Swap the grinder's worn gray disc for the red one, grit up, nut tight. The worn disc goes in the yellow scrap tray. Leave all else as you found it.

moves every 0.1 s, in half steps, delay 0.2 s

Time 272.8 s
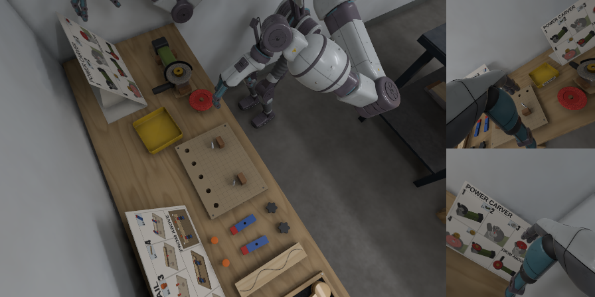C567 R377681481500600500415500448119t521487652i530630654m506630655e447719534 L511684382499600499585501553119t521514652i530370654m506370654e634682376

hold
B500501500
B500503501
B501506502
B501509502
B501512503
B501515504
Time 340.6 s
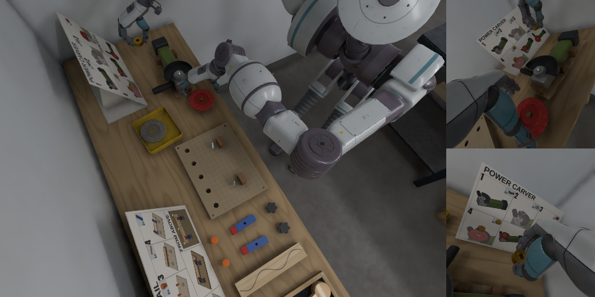C567 R409706465497600499403497476032t522532653i533584654m509584654e521611537 L478723413500600500600500504119t521514652i530370654m506370654e565661314

L497544503e493542504
L495544503e493566502
L498540501e496562501
L500532500
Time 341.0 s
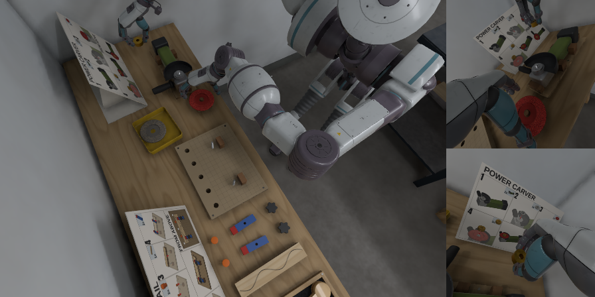C567 R409706465497600499403497476032t522532653i533584654m509584654e521610537 L478728413500600500600500504119t521514652i530370654m506370654e564665315

L500524500
L499524502
L499524502
L500524500e499532502
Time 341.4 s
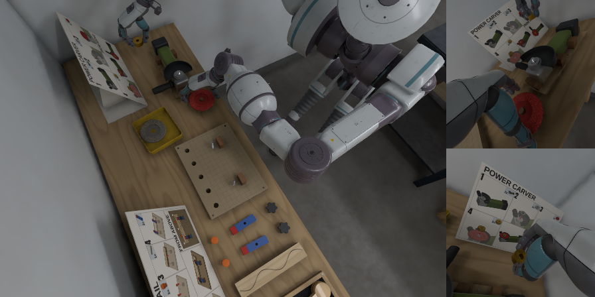C567 R409706465498600499403497476032t522532653i533584654m509584654e521610537 L477735413500600500600500504119t521514652i530370654m506370654e563675315

L501516498e499530502
L501508498
hold
Lt500494502i500503501m500501500
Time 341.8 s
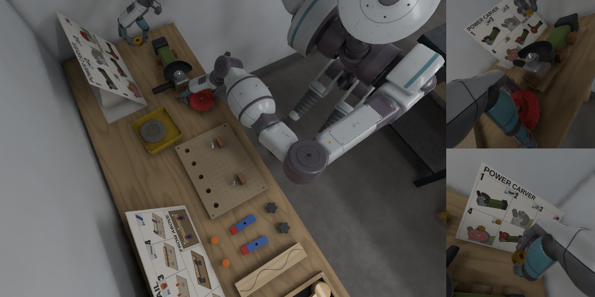C567 R409706465498600499403497476032t522532653i533584654m509584654e521610537 L477740413500600500600500504119t521514652i530370654m506370654e563680315

Lt500491502i500507501m500505500
Lt500491501
Lt500499500i500501500m500505500
Li500498500m500505500
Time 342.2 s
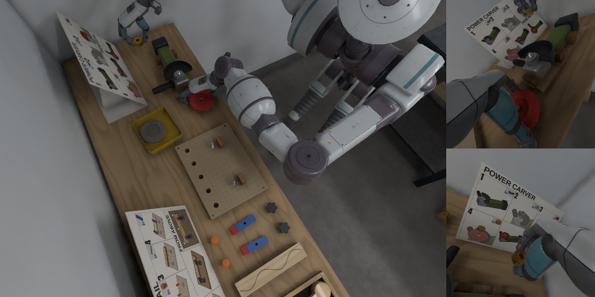C567 R409706465497600499403497476032t522532653i533584654m509584654e521610537 L477740413500600500600500504119t521512653i530372654m506370654e563680315

Lm500505500
Lt500499500i500501500m500501500
Lt500491502i500506501m500501500
Lt500484503i500510502m500503500
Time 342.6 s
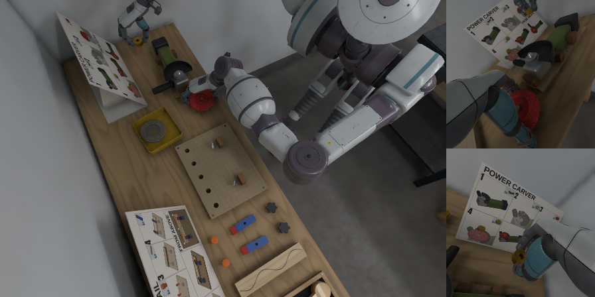C567 R409706465497600499403497476032t522532653i533584654m509584654e521610537 L477740413500600500600500504114t521510653i530373654m506377654e563680315

L500498500t500479503i500513503m500506501
L500486500m500507501
L500472500
L500458500501504502500i499513502m500507500
L500450500501512502500
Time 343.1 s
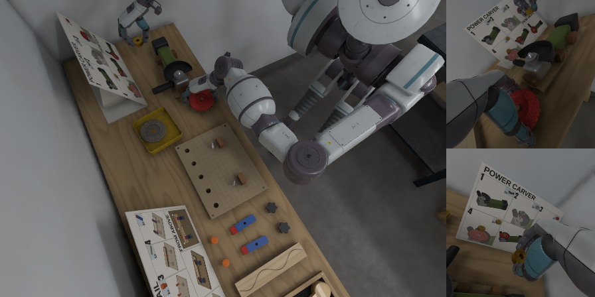C567 R409706465497600499403497476032t522532653i533584654m509584654e521610537 L477740413500600500600500504109t521506654i530376655m506377655e563680315

L502440499503524505500e516474478
L501428498506532508500e522472471
L498426501508536510500e525478469
L492432508508538510500e518486478
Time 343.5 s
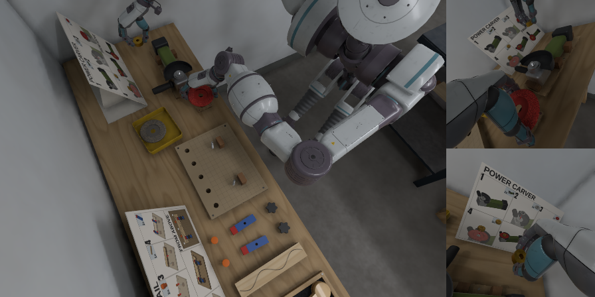C567 R409706465498600499403497476032t522532653i533584654m509584654e521610537 L477730414498600501600502495108t521506654i530377655m506378655e565676312

L483448516508538510500
L475464524508540508500
L464478534508540508500
L458490540508540510500e481522524
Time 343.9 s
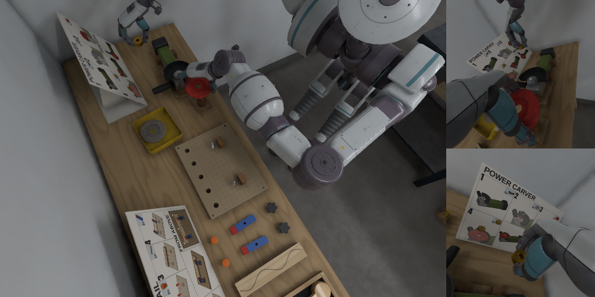C567 R409706465497600499403497476032t522532653i533584654m509584654e521610537 L476717414492600505596509473108t521506654i530377655m505378655e569673308

L454500548508538510500e478504529
L452502547508538510500e474494534
L450502548508538510500e470492542
L450502547508538510500e469508545
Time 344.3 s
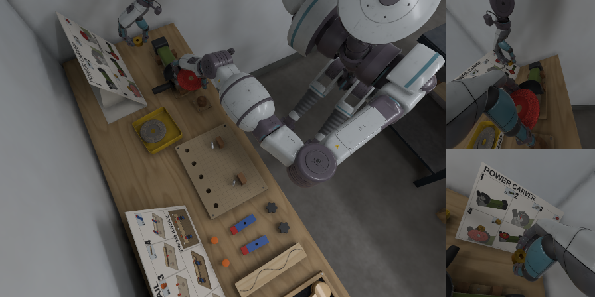C567 R409706465497600500403497476032t522532653i533584654m509584654e521610537 L467714423488598513582517445108t521506653i530377655m505378655e566675312

L453502545508536510500e468522549
L455506542508534508500e469530552
L467512530506524508500e476526541
L483518516503512505500e487524524
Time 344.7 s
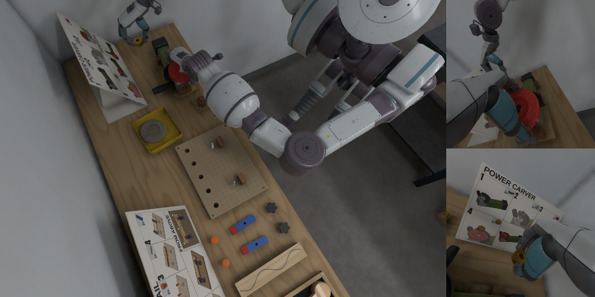C567 R409706465497600500403497476032t522532653i533584654m509584654e521610537 L457714433486597521563525426108t521506653i530377655m505378655e559676321

L496518505501504502500e496518507
hold
hold
hold
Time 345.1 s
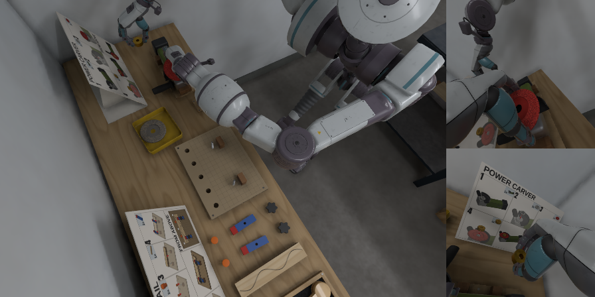C567 R409706465498600499403497476032t522532653i533584654m509584654e521610537 L452717438486596525553529420108t521506653i530377655m505378655e556681327

hold
L500508500
L500516500
L500520500
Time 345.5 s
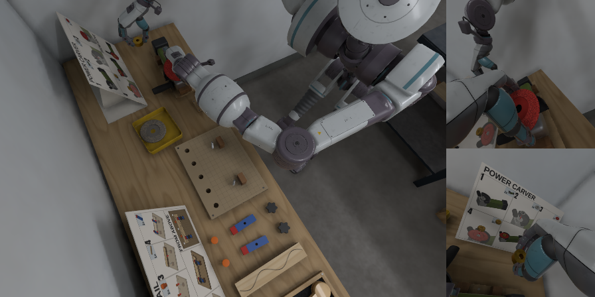C567 R409706465497600499403497476032t522532653i533584654m509584654e521610537 L452717438486596525553529420108t521506653i530377655m505378655e556681327

L502518501
L502514499
L502512499
L501510498
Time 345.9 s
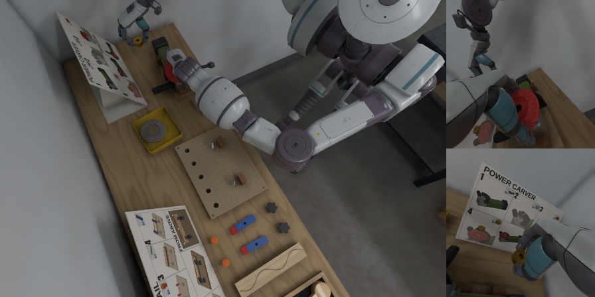C567 R409706465498600499403497476032t522532653i534584654m509584654e521610537 L452721438486596525553529420108t521506653i530377655m505378655e556684327

L500512500
L500510500
L500510500t500486502i499508502m501505500
L501506498t500495501i500503501m500502500
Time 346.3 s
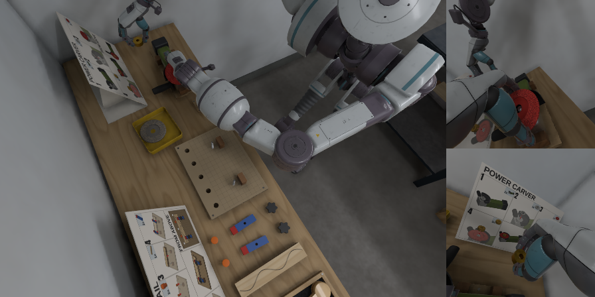C567 R409706465498600499403497476032t522532653i533584654m509584654e521610537 L453724437486596525553529420108t521506653i530377655m505378655e556686327

Lt500501500i500500501m500500501
Li500501500m500500501
L500502500i500501500m500499500
Lt500500501i500501500
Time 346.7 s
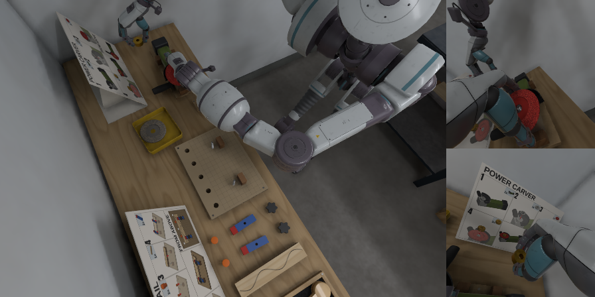C567 R409706465497600499403497476032t522532653i533584654m509584654e521610537 L453725437485595526553530420111t521507653i530375655m506377654e556687327

Lt500501500i500498499m500497499
Lm500497500
Li499496499m500497500
L501498498t501502499i499495498m500496500
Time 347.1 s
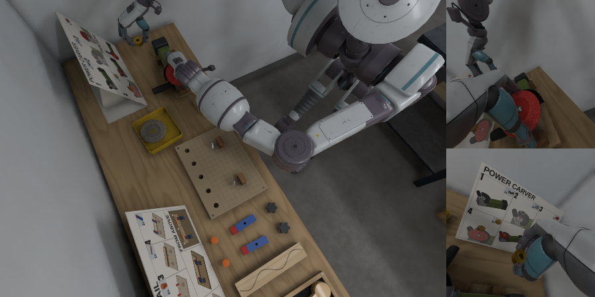C567 R409706465497600499403497476032t522532653i533584654m509584654e521610537 L453725438486596525553529420117t521512652i530375655m506375654e556686327

L501494496i499494498
L504488495i500496498e502488494
L504486493i501497499e502486492
L504486495t500501500
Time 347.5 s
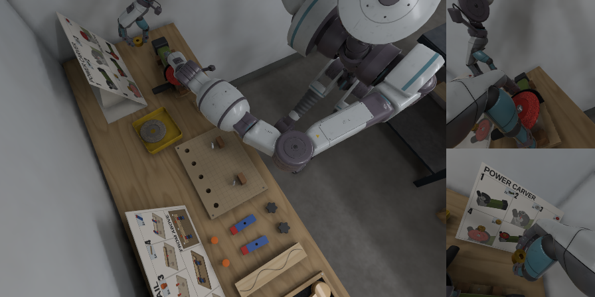C567 R409706465498600499403497476032t522532653i533584654m509584654e521610537 L453725437486596525553529420119t522513652i529372654m506370654e556686326

Rt500527492m499485493 L504490495
L501492496
hold
hold
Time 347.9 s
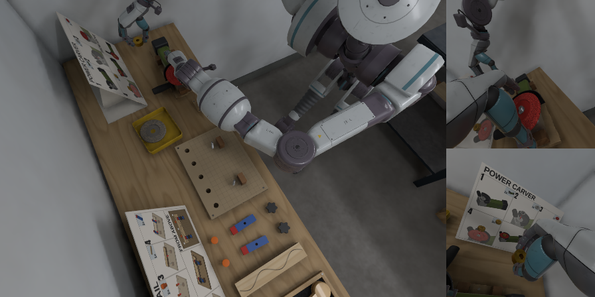C567 R409706465497600499403497476032t521532653i533584654m509584654e521610537 L454722436485596525553529420119t522514652i530370653m506370654e557684325

hold
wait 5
L488496492503500503500
L475490485509500505500
L465490482509500505500e499510504
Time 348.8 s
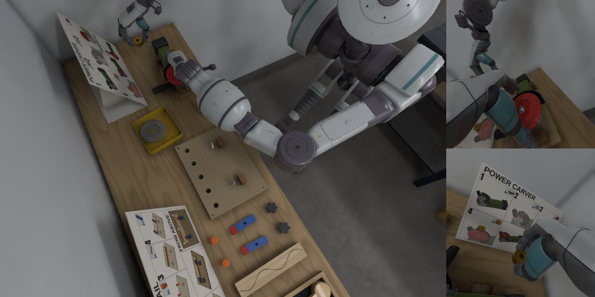C567 R409706465497600499403497476032t520532653i533583654m509584654e521610537 L454722436486596525553529420119t522514652i530370653m506370654e557684325

L462492486507500504500e495492509
Rt503527492 L462494494e488490520
L466498501502500501500e487504525
L477500508e487504524
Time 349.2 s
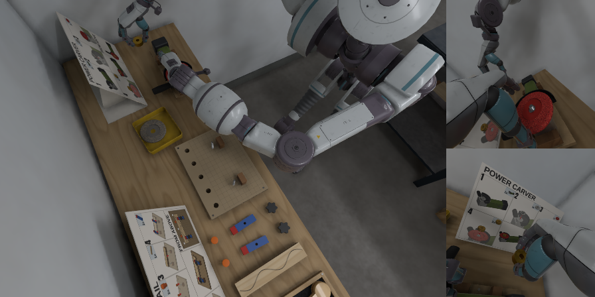C567 R409706465497600500403497476032t520532653i533583654m509584654e521610537 L446720432483594531552535422119t522514652i530370653m506370654e557686326

L486500507e494500513
L494500507e498498506
L498500508e496500507
L499500510e499496504
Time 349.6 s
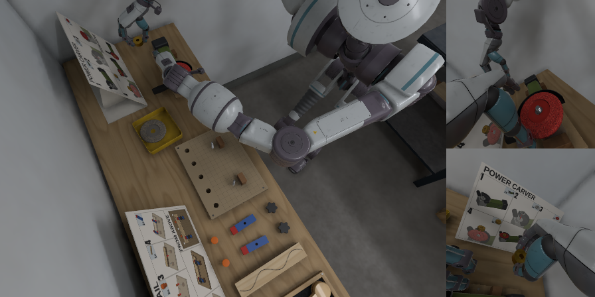C567 R409706465498600499403497476032t521532653i533583654m509584654e521610537 L442720434483593531552536422119t522514652i530370653m506370654e554686330

L501500511
hold
hold
L500496492t500499500
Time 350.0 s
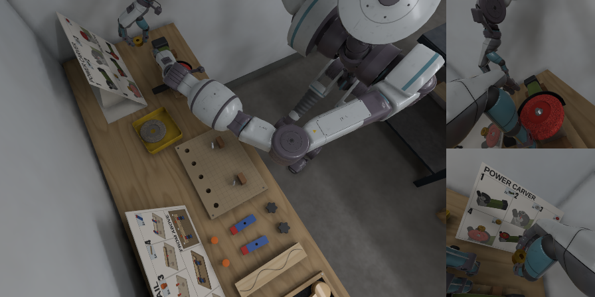C567 R409706465498600499403497476032t521532653i533583654m509584653e521610537 L442720436483593531552536422119t521515652i530370653m506370654e554685331

L500494485
L499496487
hold
L500500500
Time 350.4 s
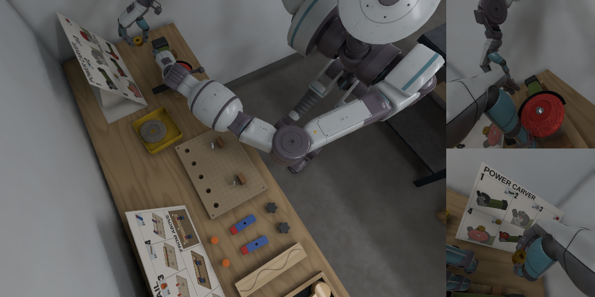C567 R409706465497600499403497476032t521532653i533583654m509584653e521610537 L442719434482593531552536422119t521514652i530370653m506370654e554685331

hold
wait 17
Rt504527492m500485495
hold
hold
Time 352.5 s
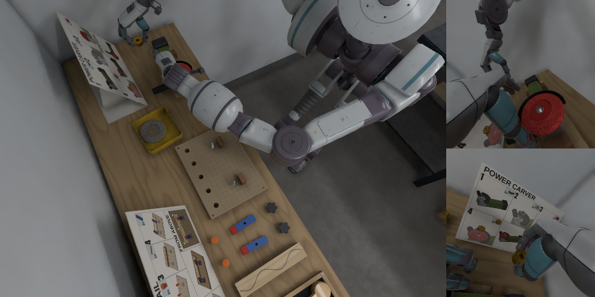C567 R409706465497600499403497476032t521532653i533583654m509584654e521610537 L442719434483593531552536422119t521514652i530370653m506370654e554685330

hold
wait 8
L501486498
L501472496e502470494
L502464492e503452490
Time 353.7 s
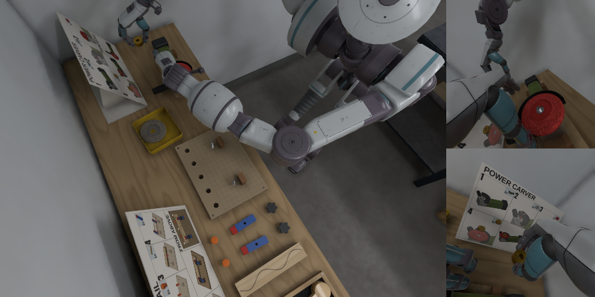C567 R409706465497600499403497476032t522532653i533584654m509584654e521610537 L442719433483593531552536422119t521514651i530370653m506370654e554685330

L505464489e506456487
L512460480e510468480
Rt502528492m500486495 L517454469e519474468
L523450454e524476459
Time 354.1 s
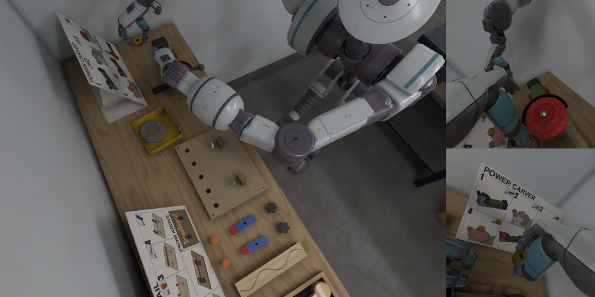C567 R409706465497600499403497476032t522532653i533584654m509584654e521610537 L442713432482593531552536422119t521514651i530370653m506370654e555678329

R503498497 L530450444e533476449
R518498488 L538460428e540496438
R535498478 L546470415
R553500467 L550478406
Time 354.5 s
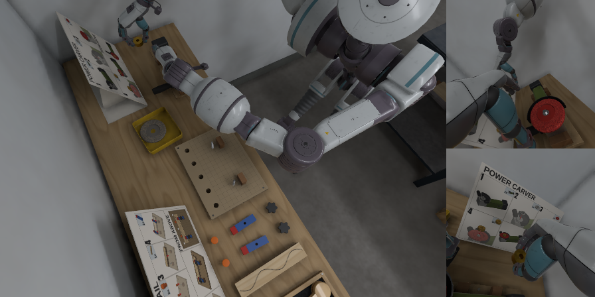C567 R409706465498600499403497476032t522532653i534584654m509584654e521610537 L447703424482593531552536422119t521514651i530370653m506370654e559673321

R563498459 L553478405e557504428
R572498455 L552480406e560502431
R579500453 L552480406e564502432
R582500452 L550482406e567504435
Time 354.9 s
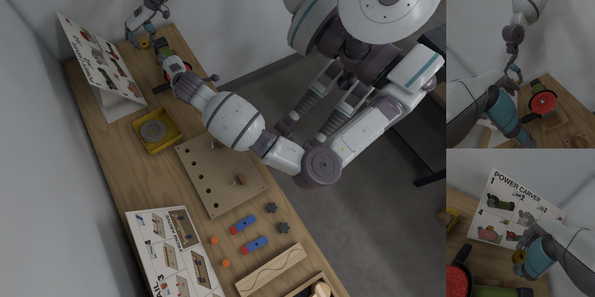C567 R417706460497600499403497476032t522532653i534584654m509584654e525605535 L456698408482593531552536422119t521514651i530370653m506370654e570674306

R580500449 L550482406e563504443
R578498449 L548480407e562504448
R578502451 L547484411e558506454
R570506457 L542484422e554504461
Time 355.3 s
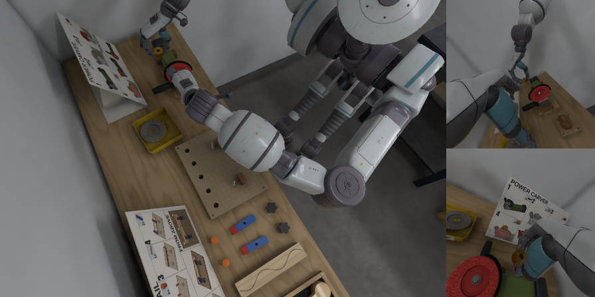C567 R433706450497600499403497476032t522532653i534584654m509584654e530599533 L466694389481593531552536422119t521514651i530370653m506370654e584674293

R557512466 L534488435501500498500e546504469
R537526477 L526490449e535502476
R520542487 L519496462e528502483
R507546496 L510496480
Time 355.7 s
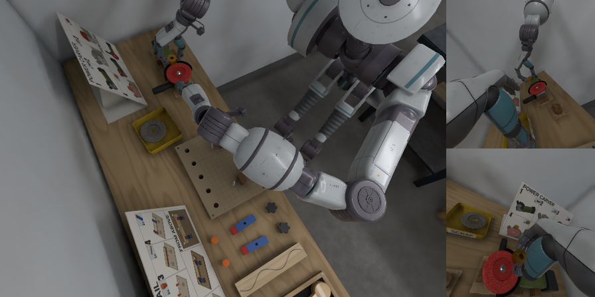C567 R450707440497600500403497476032t522532653i534584654m509584654e531597532 L477689371481593531552536422119t521514651i530370653m506370654e595675284

R500542500
R500534500
R500522500 L500500500
R500514500
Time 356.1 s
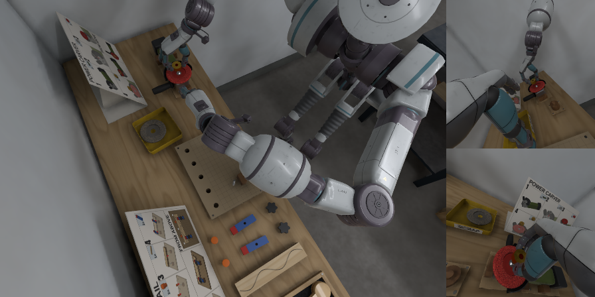C567 R452715439498600499403498476032t522532653i534584654m509584654e526602533 L479689366482593531552536422119t521514651i530370653m506370654e599675282

R500512500
R500514500
R500514500
R500514500
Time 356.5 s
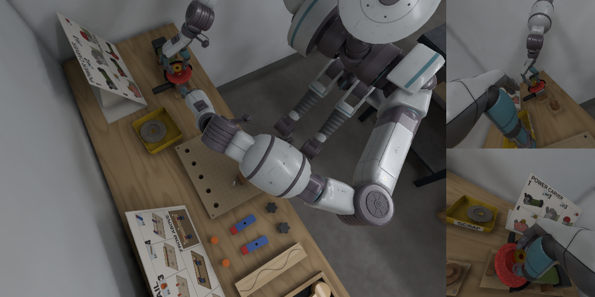C567 R452719439498600499403498476032t522532653i534584654m509584654e523605534 L480689366482593531552536422119t521514651i530370653m506370654e599675282

R500512500
R502510501
hold
R500510500
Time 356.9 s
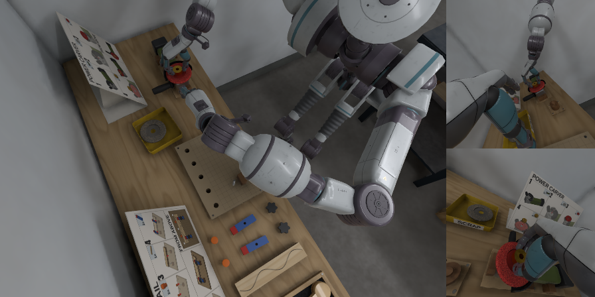C567 R452721439498600499403497476032t522532653i534584654m509584654e522606534 L480689366482593531552536422119t521514651i530370653m506370654e599675282

hold
hold
hold
L496502501
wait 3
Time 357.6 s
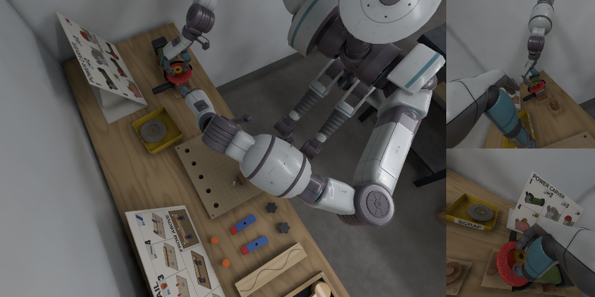C567 R452721438498600499403498476032t522532653i534584654m509583654e522607534 L480689366482593531552536422119t521514651i530370653m506370654e599675282

hold
R498508501500508500500
R498508501500542500500e470512481
R498508501500580500500e442514455
R498508501502600499500e424508428
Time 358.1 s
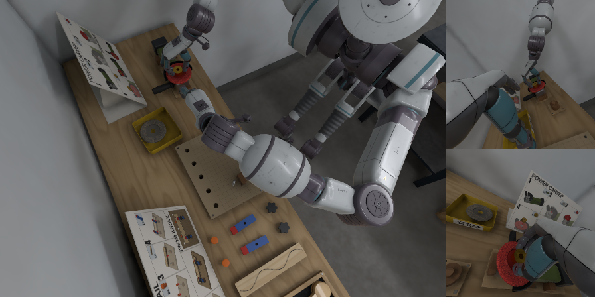C567 R452721438498600499402497480032t522532653i534584654m510583654e521607534 L480689366482593531552536422119t521514651i530370653m506370654e598675282

R498508501502604499500e424498407
R498506501502604501500e430486392
R498506501502608501500
R497506503502612499500
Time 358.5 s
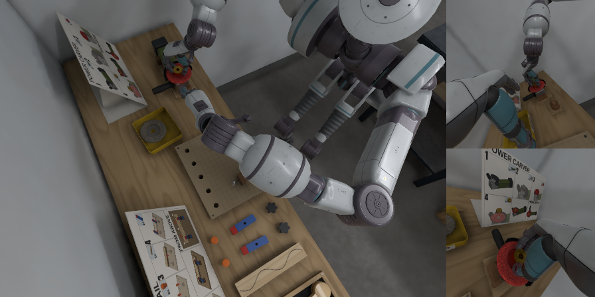C567 R452721438498600500411498546032t522531653i534584654m510583654e509608522 L479689366482593531552536422119t521514651i530370653m506370654e598675282

R497506503502616499500e451492389
R499506504502618499500m499488496
R499506504503620497500
R499504504501620496500
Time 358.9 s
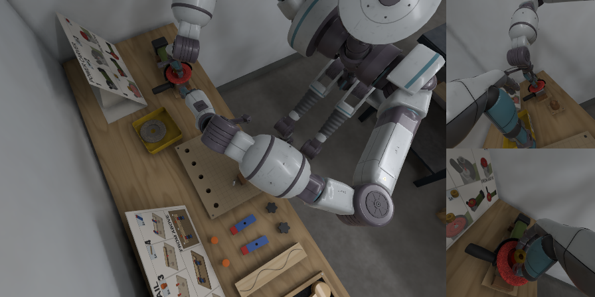C567 R452721438498600501470499596032t521531653i534583654m510583654e499605501 L479689366482593531552536422119t521514651i530370653m506370654e598675282

R499504504501620496500
R501504504501620498500
R501504504501620498500
R501504504501618498500e493522525
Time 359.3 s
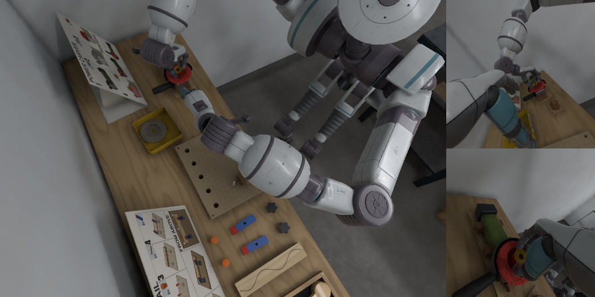C567 R452721438500600501552499586032t521531653i534583654m509583654e493608491 L479689366482593531552536422119t521514651i530370653m506370654e598675282

R501504504501618496500t504529491
R501504504499620498500
R501504504499620498500
R501504504498620499500e538502583
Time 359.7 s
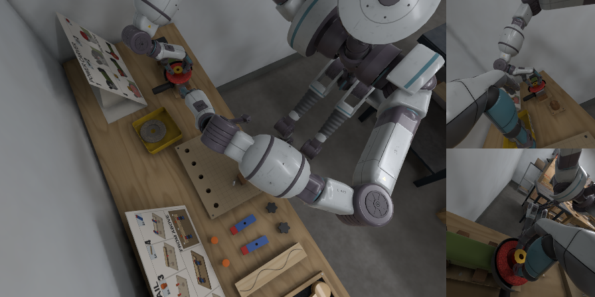C567 R452722438501600501595499530032t520531653i534583654m509583654e491612495 L479689366482593531552536422119t521514651i530370653m506370654e598675282

R501504502498620499500
R501504502498620499500t503517496i499493499m500492498
R501504502498620499500t500503500i500499500m500498500e572460563
R501502502498602499500t500499500i500500499m500501500
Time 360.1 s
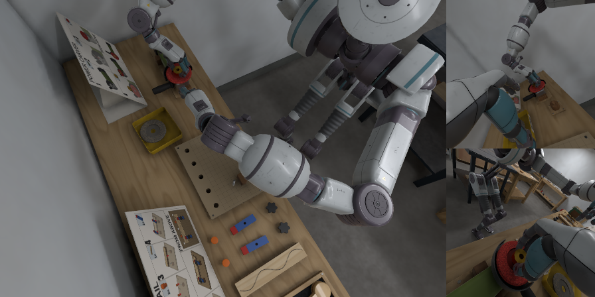C567 R452722438501600500580499440032t521532653i534583654m509584654e498612510 L479689366482593531552536422119t521514651i530370653m506370654e598676282

R501500502498560499500i500501500
R500500500498504499500i500499500m500499500
R498500499498442501500i499500500m500499500
R498500499498400501500t501498500i500503500m500502500
